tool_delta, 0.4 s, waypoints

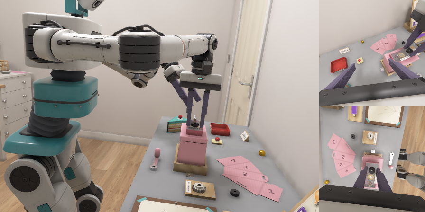R 141 234 757, 0 100 0, -99 0 16, 33. L 159 203 944, 59 76 -25, -38 0 -92, 128. Base. Camera 396, 2 24 97, 100 -8 0

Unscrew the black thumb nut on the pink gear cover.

R500500500499500522467 L500500500 B500500500
